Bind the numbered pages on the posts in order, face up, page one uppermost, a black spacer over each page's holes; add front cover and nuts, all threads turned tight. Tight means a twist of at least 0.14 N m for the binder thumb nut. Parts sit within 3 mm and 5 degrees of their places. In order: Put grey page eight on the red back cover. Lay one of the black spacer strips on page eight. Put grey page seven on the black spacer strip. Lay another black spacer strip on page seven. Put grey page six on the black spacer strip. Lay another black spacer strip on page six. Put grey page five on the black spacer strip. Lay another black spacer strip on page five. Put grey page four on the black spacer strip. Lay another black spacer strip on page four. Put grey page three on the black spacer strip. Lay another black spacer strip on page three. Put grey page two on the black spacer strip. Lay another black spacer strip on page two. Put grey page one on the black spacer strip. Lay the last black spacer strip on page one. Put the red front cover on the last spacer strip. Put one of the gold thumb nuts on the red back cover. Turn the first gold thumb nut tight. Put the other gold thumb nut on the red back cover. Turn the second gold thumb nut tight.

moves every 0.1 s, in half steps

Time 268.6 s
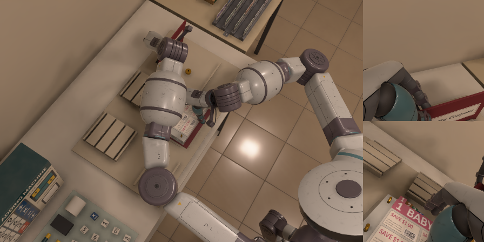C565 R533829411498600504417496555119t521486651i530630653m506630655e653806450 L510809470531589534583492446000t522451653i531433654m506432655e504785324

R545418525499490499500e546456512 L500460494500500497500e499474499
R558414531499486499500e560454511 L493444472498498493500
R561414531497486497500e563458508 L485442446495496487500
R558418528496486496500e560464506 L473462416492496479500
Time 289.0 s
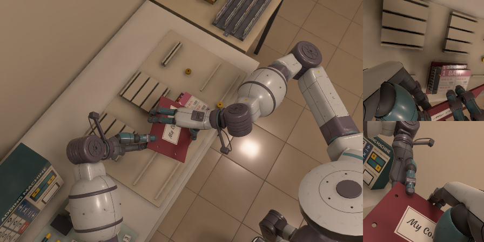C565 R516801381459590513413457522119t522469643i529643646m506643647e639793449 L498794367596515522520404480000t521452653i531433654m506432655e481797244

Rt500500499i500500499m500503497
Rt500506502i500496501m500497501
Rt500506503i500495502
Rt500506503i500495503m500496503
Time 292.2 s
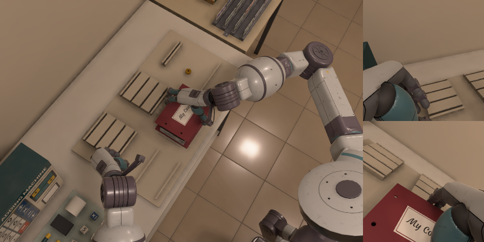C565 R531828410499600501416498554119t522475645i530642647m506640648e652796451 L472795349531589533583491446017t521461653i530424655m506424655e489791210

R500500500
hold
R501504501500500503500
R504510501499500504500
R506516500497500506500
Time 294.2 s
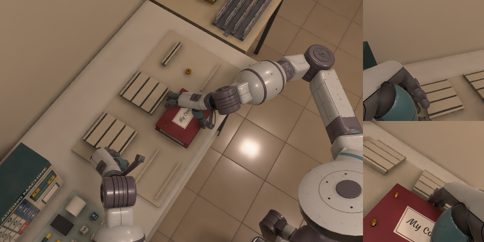C565 R531836410495600500416496554119t521474645i530641647m507640649e656801451 L472795349532589534584491446017t521461653i530424655m506424655e489791210

Rt500501500i500499500m500499500
R500498500t500499500i500501500m500501500
Rt496499500i500500499m500501500
Rt500498499i500500499m500501499
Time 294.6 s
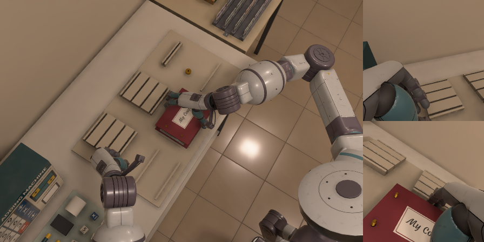C565 R531836410495600499416496554119t520472644i530643646m507642649e657801451 L472795349532589534584491446017t521461653i530424655m506424655e489791210

Ri500501499
Rt500496497i500504497m500504496
Rt500492494i500507494m500508492
Rt499492493i500508493m500510491
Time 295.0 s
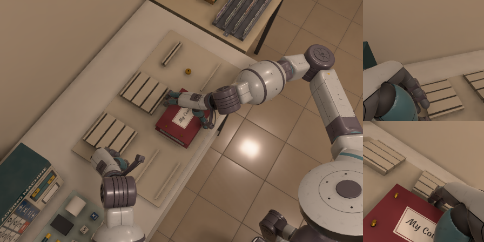C565 R531835410495600499416496554119t521467641i530647642m507646644e656801451 L472795349532589534584491446017t521461653i530424655m506424655e489791210

Rt500497497i500505496m499507495
hold
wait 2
R500498500
Rt500499500
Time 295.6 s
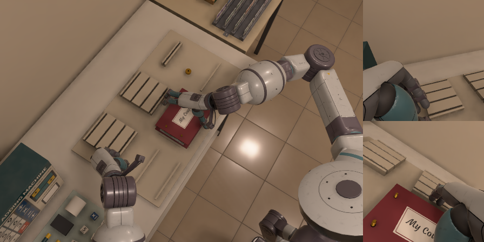C565 R531835410495600499416496554119t521464638i530652638m506653639e656801451 L472795349532589534584491446017t521461653i530424655m506424655e489791210

R500498500
R500492500
R500476500
R500460500
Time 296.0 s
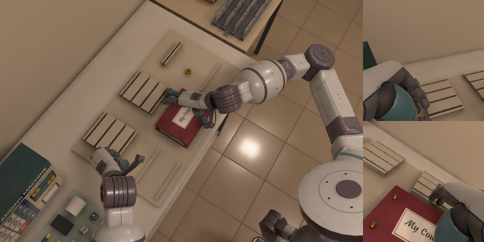C565 R531833410495600500416496554119t521463638i530652638m506653639e656800451 L472795349532589534584491446017t521461653i530424655m506424655e489791210

R500454500
R500460500
R500478500
R500494500
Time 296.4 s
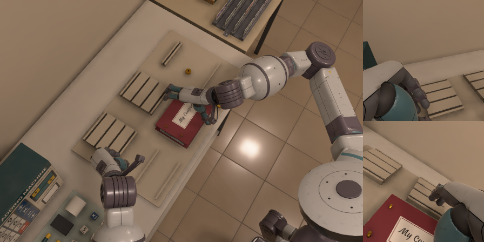C565 R531825410495600499416496554119t521463638i530652638m506653639e655797451 L472795349532589534584491446017t521461653i530424655m506424655e489791210

hold
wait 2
Rt500504503i501496504m501497502
Rt502511508i502490509m502491507
Rt501518511i503482513m503488510
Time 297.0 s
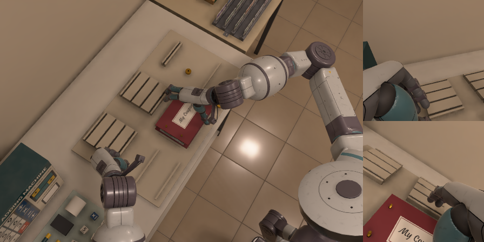C565 R532825410495600499416496554119t522470644i532645645m507647644e655797451 L472795349532589534584491446017t521461653i530424655m506424655e489791210

Rt500518510i503488509m502485511
Rt503512506i501488506m501486509
Rt501506503i500493503
Rt499503501
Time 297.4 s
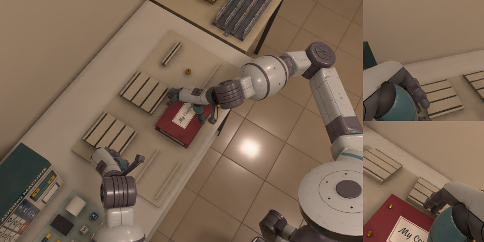C565 R532825410495600499416496554119t524486652i533631653m509631654e655797451 L472795349532589534584491446017t521461653i530424655m506424655e489791210

hold
hold
R523500510500496500500t499503501i500494501m500497500e531492504
R546500520499494499500t500506501i500491501m500493500 Le501494496
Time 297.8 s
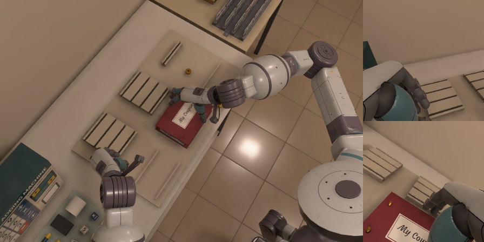C565 R533825410495600500416496553119t522487652i533628654m509630655e657796452 L472795349532589534584491446017t521461653i530424655m506424655e489791210

R571498532500492497500t500509501i500489501m500490500
R584498535500488497500t500510501i500490500m500490500
R590500538501488496500t500511501i500490500m501490500
R590500538501488496500t500507500i500490500m501489500
